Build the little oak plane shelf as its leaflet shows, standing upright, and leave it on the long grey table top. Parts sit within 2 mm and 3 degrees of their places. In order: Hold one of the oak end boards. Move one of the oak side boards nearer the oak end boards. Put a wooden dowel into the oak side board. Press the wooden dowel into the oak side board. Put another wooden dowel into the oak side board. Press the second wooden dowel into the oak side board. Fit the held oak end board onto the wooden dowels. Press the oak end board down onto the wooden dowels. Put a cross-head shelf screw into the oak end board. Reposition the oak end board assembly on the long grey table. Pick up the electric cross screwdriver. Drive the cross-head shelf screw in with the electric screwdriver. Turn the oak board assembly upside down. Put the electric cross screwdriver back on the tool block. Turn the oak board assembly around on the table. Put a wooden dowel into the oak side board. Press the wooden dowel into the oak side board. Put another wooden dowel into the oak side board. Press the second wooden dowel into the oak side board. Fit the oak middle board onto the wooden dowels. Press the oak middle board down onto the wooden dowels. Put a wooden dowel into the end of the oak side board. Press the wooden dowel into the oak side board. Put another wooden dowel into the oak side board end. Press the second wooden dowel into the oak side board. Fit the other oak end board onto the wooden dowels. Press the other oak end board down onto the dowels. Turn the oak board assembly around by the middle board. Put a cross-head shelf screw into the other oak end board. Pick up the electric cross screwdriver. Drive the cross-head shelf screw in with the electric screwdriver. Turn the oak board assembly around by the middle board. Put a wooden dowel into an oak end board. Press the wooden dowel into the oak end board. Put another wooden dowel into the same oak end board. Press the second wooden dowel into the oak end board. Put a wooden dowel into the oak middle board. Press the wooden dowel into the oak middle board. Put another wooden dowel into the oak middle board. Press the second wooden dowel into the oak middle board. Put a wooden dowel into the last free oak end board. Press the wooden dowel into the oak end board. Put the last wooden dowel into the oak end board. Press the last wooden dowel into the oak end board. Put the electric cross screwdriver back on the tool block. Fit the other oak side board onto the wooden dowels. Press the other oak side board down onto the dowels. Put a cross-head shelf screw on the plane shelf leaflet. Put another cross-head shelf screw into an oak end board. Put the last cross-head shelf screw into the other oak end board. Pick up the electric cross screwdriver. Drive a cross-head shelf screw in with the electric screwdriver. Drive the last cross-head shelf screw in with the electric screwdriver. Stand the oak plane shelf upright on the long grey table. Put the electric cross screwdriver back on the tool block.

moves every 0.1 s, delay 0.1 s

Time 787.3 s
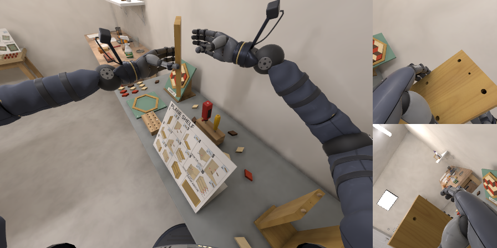C547 R505531366400498497497500600096t515468610i521626611m504627612r488627608l470622587e605573296 L492544365600500500500500400096t515511621i520381616m504381616r487381614l472389597e383546290 E500547

R482499498500500501500
R481500498
R482500498
R484500498e490498507
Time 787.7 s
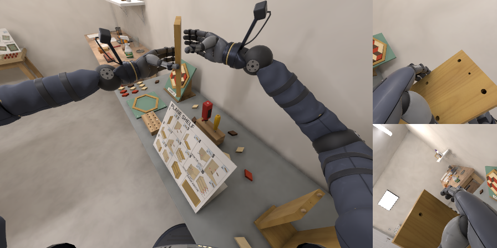C547 R497531365400497497497500600096t515468610i521626611m504627612r488627608l470622587e601574299 L492544365600500500500500400096t515511621i520381616m504381616r487381614l472389597e383546290 E500547

R490500499e495498504
R497499499e498499502
hold
hold
